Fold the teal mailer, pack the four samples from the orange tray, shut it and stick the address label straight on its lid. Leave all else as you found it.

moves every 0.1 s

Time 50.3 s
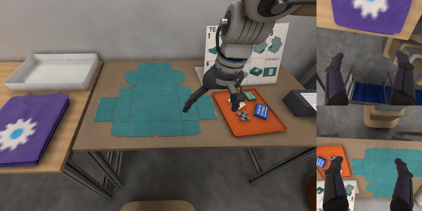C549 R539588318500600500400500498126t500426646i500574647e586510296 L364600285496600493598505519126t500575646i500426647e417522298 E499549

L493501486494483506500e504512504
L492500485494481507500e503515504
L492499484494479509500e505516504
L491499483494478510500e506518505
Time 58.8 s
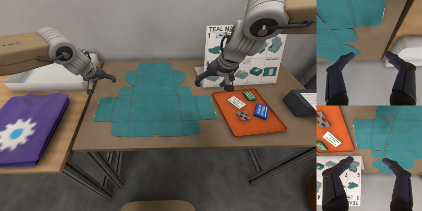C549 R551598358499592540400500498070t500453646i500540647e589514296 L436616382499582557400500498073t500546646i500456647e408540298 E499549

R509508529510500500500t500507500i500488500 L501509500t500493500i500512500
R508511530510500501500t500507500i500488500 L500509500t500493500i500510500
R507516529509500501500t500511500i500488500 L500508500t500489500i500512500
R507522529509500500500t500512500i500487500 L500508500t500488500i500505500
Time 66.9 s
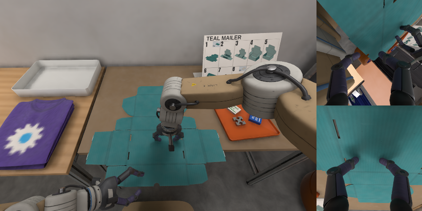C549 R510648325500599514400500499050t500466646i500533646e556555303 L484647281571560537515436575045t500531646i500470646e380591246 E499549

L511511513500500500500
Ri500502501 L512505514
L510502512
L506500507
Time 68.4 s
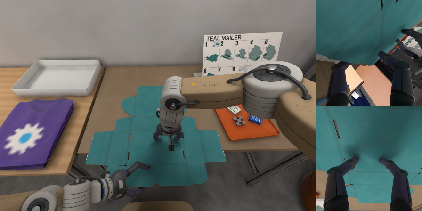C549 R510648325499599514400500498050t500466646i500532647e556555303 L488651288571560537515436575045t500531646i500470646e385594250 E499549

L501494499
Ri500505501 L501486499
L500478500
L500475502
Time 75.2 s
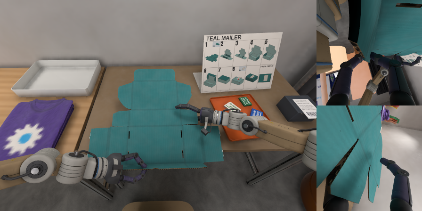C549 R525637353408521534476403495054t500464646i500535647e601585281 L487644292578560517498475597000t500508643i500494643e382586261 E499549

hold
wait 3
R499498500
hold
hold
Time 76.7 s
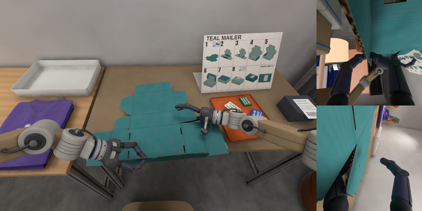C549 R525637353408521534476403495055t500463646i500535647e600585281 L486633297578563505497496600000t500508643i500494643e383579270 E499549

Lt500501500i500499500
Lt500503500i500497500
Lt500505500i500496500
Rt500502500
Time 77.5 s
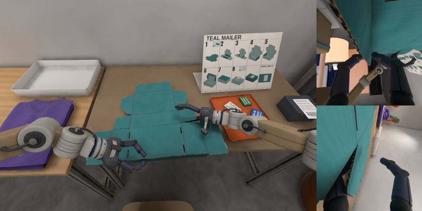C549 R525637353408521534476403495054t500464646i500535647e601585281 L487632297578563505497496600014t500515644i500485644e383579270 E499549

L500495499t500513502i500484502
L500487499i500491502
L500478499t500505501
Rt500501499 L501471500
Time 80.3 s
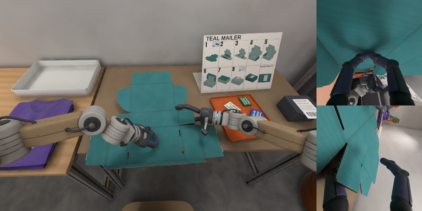C549 R525638353408521534476403495057t500461646i500535647e600585281 L497648325550581530466486593000t500506645i500496645e409581287 E499549

Rt500516498
hold
Rt500515497
hold
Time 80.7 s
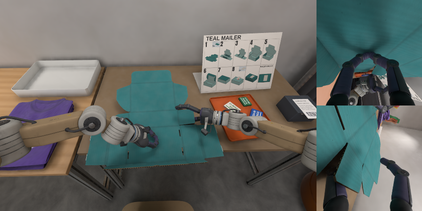C549 R525638353408521535476403495055t500464646i500535647e600585281 L497648325550581531466486593000t500506645i500496645e409581287 E499549

hold
hold
Rt500513498
hold
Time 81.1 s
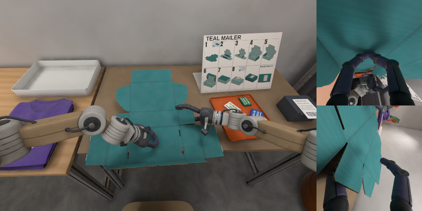C549 R525638353408521535476403495054t500465646i500535647e600585281 L497648325550581531466486593000t500506645i500496645e409581287 E499549

R497495498505497498500
R493493496513491493500t500512498
R490492494519487490500
R488491493521486489500
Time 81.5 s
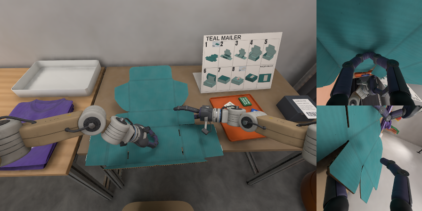C549 R523636352407524529469408477053t500465646i500535647e599582284 L497648325550581531466486593000t500506645i500496645e409581287 E499549

R488491491521486489500t500509499i500502500
R488492489522485489500
R492495487522485489500t500507499
R495497485522485490500t500505499 L498507497499500501500
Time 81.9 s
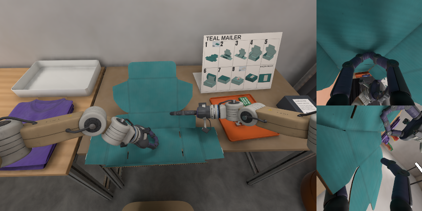C549 R519634348407532517465429439052t500467646i500537646e600576288 L497649324550581530466487593000t500506645i500496645e409581287 E499549

R497499484522486491500t500501499i500503500
R498500483522486491500t500500499
R498501483522485491500t500499500e500484509
R499503483521484492500t500499500
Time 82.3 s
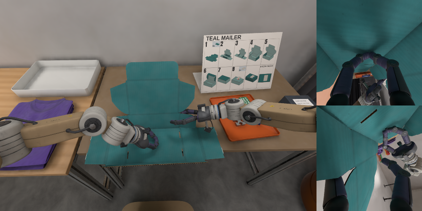C549 R519634342408538510473457414060t500462646i500539646e602570291 L497649324550581530466487593000t500506645i500496645e409581287 E499549

R499504483521483492500t500498500i500503500
R500506483522483493500t500499500
R500508485523486493500t500500501
R500510488524491493500
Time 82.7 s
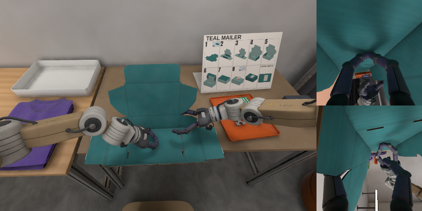C549 R519637337411545504490490401068t500456646i500541646e601565293 L497649324550581530466487593000t500506645i500496645e410581287 E499549

R499511490525495494500t500500501i500503500
R499511491527497495500
R499512491528498496500t500498500i500504500e508510491
R499513492528499497500e509518487
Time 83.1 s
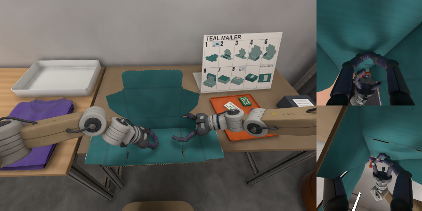C549 R519641335413546519494529404074t500454646i500544646e604566291 L497649324550582530466487593000t500506645i500496645e409581287 E499549

R499513494525500498500t500496499i500505500e506522486
R499512494523500499500t500496499e502521488
R501509496516501499500
R501506497508501499500t500499500
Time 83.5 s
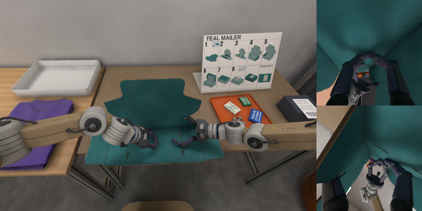C549 R518644334413539530494552415078t500450646i500545646e606573287 L497649325550582530466487593000t500506645i500496645e409581287 E499549

R501506499
Ri500506501
Ri500507501
Rt500501501i500508501 L496498496t500477487i500532479
Ri500508501 L494488493t500488494i500517491
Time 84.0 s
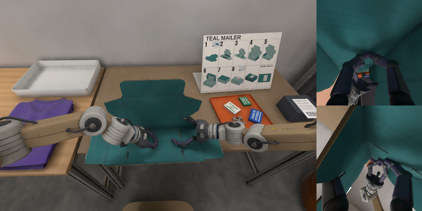C549 R518644334412538529494552415079t500449646i500545646e606573287 L496649324549582530466487593000t500506645i500496645e409581287 E499549

Rt500501500i500509500 L487478491499502500500t500505500i500495500
Rt500501500i500509500 L475476491498506498500t500511501i500488501
Ri500510500 L462481493496510497500t500513501i500486501
L452487495494514496500t500512501i500485502
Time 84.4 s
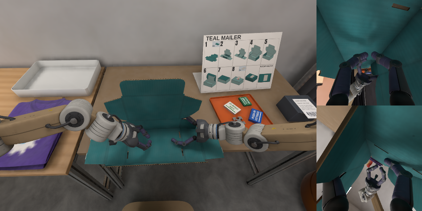C549 R518644334412538529494552415079t500450646i500546647e606573287 L489642321552582525471489595007t500513646i500490645e399576286 E499549

Ri500511500 L447490496494516495500t500509500i500489501
L444491497494516495500t500510500i500489500
Ri500512500 L445494499495512496500t500509500i500490500
L445498501497507497500t500511500i500488500
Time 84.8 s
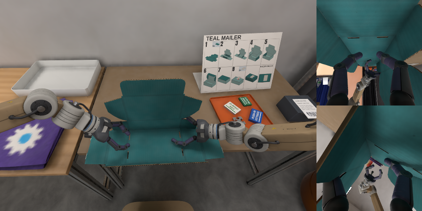C549 R519643334412538529494552415079t500451646i500546647e606573287 L466638319561579506492498600037t500528646i500474647e384568279 E499549

Rt500501499i500513499 L445501502499504498500t500508500i500491500
L448503503t500512500i500487500
Rt500500499i500514499 L459504511
L474504524
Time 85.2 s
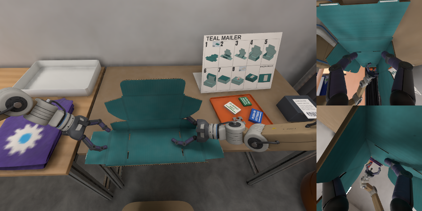C549 R519643334413538530494552415078t500452646i500546647e607573287 L446639321562578503495499600059t500539646i500463647e377565274 E499549

L494504529
Rt500499500i500515499 L509503526i500499500
Ri500515499 L519502516
Ri500516499 L525500506
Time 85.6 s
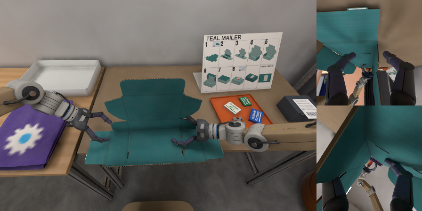C549 R519643334412538529494552415079t500451646i500547647e606573286 L446641332562578503496500600068t500542646i500458647e385565282 E499549

L522499495
Rt500499501 L514498484
Ri500516499 L508499476
Ri500517499 L509499474
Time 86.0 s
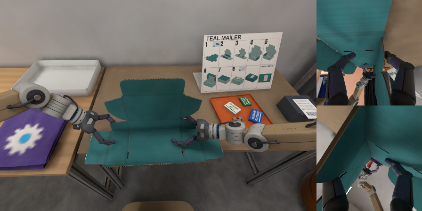C549 R519643334412538530494552415080t500451646i500547647e606573286 L453641329562579503496499600068t500543646i500458647e384567280 E499549

L513499474e492502492
L517499478t500498500
L522499482
Ri500516498 L525499487
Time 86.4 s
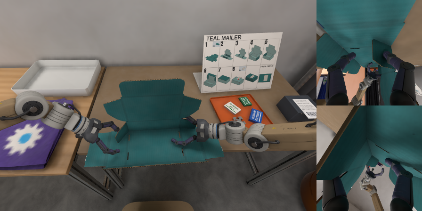C549 R519643334413538530494552415081t500450647i500548647e607573287 L460641318562578504495499600069t500543646i500458647e382568277 E499549

L525499492t500498500
Rt500500499 L524499495
L511499499500501500500t500498500
Ri500516498 L492499500502502500500
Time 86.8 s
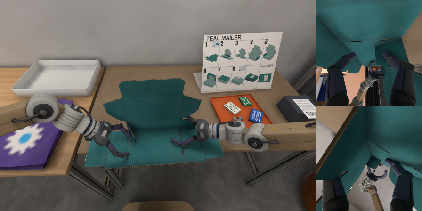C549 R518643334412538530494552415081t500451646i500548647e606573287 L468641316562578503496500600066t500541646i500458647e385570279 E499549

L475500501503504500500
Rt500499500 L465500500503505500500t500501500
L460500498503504500500t500503500i500498500
Ri500517498 L458500493503503500500
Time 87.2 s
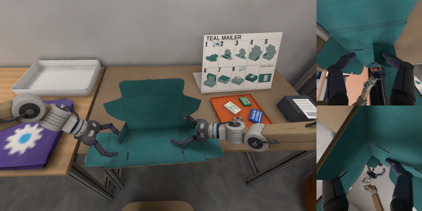C549 R518643334412538530494552415081t500450646i500549647e606573287 L455641317562578503501495600067t500541646i500458647e379567275 E499549

L465499483501501500500t500506500i500495500
L476498471498498500500i500496500
L487498465496495500500t500506500i500495500
L493498466495495500500
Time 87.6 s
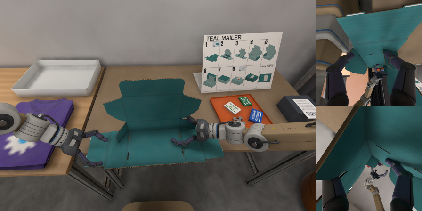C549 R519643334412538530494552415081t500450646i500549647e607573287 L444641307562578504499496600077t500547646i500454647e370564264 E499549

L496498476496496500500t500502500
L499498488
hold
Ri500517497
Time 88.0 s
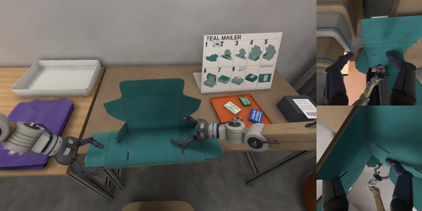C549 R519643334412538530494552415081t500450646i500549647e607573287 L443641300562579503495500600081t500549646i500452647e367564260 E499549

hold
L506499499499498500500
Rt500500501 L516500498497494500500
Ri500517498 L522501502495492499500
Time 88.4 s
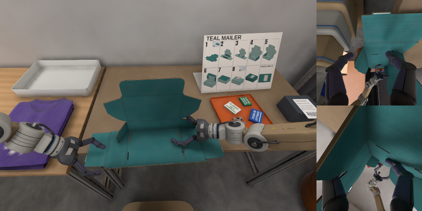C549 R519643334413538530494552415082t500450646i500549646e607573287 L446641300562579504492502600081t500549646i500452647e368565261 E499549

L522502508494490499500
Rt500501500 L515502516494491500500
L506501523495493500500
L502500527496495500500
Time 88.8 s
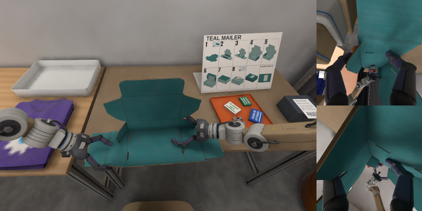C549 R518643334413538530494553415082t500450647i500549646e606573287 L452642305562579504481510598082t500549646i500451647e373568267 E499549

L503499528498497500500
Ri500516499 L509499523501500500500
L515498517504504500500i500503500
Rt500500499 L520498510507508501500
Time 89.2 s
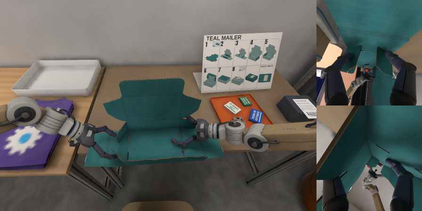C549 R519643334413538530494552415081t500451647i500549646e607573287 L455643316562578504479512597084t500549646i500449647e379569274 E499549

L524498503509511501500i500503500
L526499499509510501500i500503500e513500513
L526501499e514502512
L526501500502502500500t500505500i500497501
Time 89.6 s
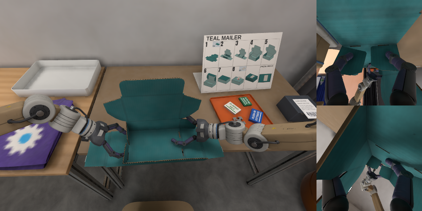C549 R519643334413538530494552415081t500451646i500549647e607573287 L464643318562579504492500600081t500549646i500452646e385570279 E499549

Rt500499500 L525502499501501500500t500506500i500496501
L523501498502501500500t500511499i500490500
L521501498t500510499i500490499
L516500498501501500500t500509499i500491499
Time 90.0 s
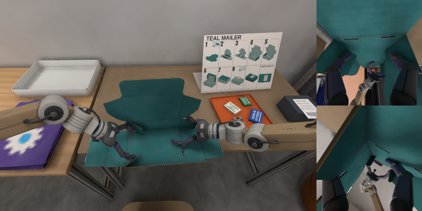C549 R518643334412538530494552415081t500451646i500549647e606573287 L475644317562579505494498600097t500558646i500445647e390572282 E499549

Li500493500
L497498499i500495500
L488497500500499500500t500501500i500497500
Rt500499501 L479496500499499500500t500499500
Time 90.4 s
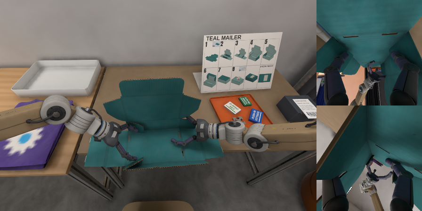C549 R518643334412538530494552415081t500451646i500549647e606573287 L475643317562579505494498600107t500562645i500439647e390572282 E499549

L474495500499499500500t500491501i500507501
L471494499499499500500t500481501i500523501
L467492498t500472500i500539499
Rt500501500 L465492497t500481500i500529499
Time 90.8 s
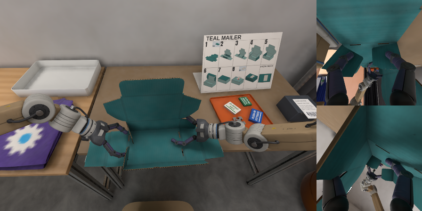C549 R518643334412538530494552415083t500450647i500549647e606573287 L463641317561579505493500600069t500544647i500459648e382569277 E499549

L467492496t500501500i500503500
L474493497t500521500i500475500
Rt500501499 L488496498t500524500i500468500
hold
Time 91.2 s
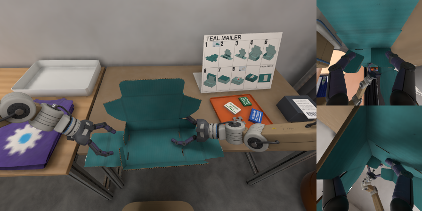C549 R519643334413538530494553415082t500451646i500549647e607573287 L453639317562579505493500600085t500553647i500452648e377566273 E499549

Lt500507499
Li500496499
hold
Rt500499500
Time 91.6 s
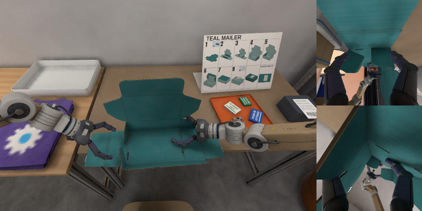C549 R518643334412538530494552415081t500451646i500549647e607573287 L453639316561579504493500600103t500560646i500440647e377566273 E499549

L498499495498493497500t500495500i500504500
L494500487494481493500
L490501480491472490500t500494500i500511500
L490501479490469489500t500497500i500504500
